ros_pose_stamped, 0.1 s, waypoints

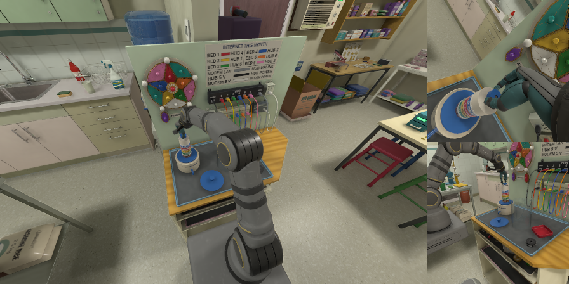R 617 116 263, 3 -1 -100, 94 33 3, 13, tips 18 21 105, 13 57 105, 5 36 60. Base. Head -18 44. Camera 18 135 765, 68 -22 -69, -31 -95 0
pose: {position: {x: 0.6167, y: 0.1159, z: 0.2625}, orientation: {x: 0.578, y: 0.815, z: 0.008, w: 0.016}}
gripper: {position: 0.0129}
thumb: {thumb_x: 0.0180, thumb_y: 0.0210, thumb_z: 0.1046}
index: {index_x: 0.0132, index_y: 0.0567, index_z: 0.1049}
middle: {middle_x: 0.0052, middle_y: 0.0364, middle_z: 0.0599}
base: {forward: 0.0000, left: 0.0000, turn_left: 0.000}
head: {pan: -0.315, tilt: 0.768}

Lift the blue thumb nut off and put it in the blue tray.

pose: {position: {x: 0.6173, y: 0.1096, z: 0.2680}, orientation: {x: 0.418, y: 0.908, z: 0.024, w: 0.012}}
gripper: {position: 0.0005}
thumb: {thumb_x: 0.0106, thumb_y: 0.0331, thumb_z: 0.1018}
index: {index_x: 0.0148, index_y: 0.0480, index_z: 0.1028}
middle: {middle_x: 0.0052, middle_y: 0.0364, middle_z: 0.0578}
base: {forward: 0.0000, left: 0.0004, turn_left: 0.000}
head: {pan: -0.313, tilt: 0.768}
